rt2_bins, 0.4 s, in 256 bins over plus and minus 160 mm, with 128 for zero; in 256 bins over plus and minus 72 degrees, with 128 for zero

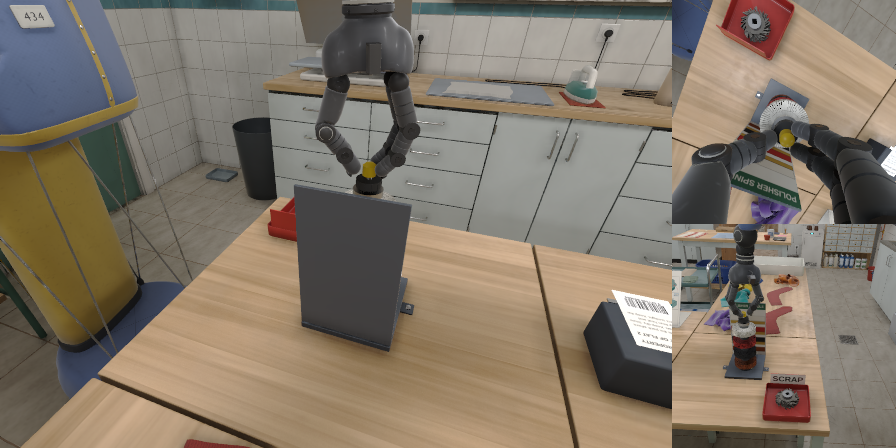R 894 -265 269, 5 1 -100, 95 30 5, 17, tips 0 -20 176, 15 18 178, -15 19 178. Camera 951 -726 460, -18 82 -54, 98 22 1

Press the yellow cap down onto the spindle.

0 132 129 148 128 128 128 223 128 127 128 128 129 128 128 129 128
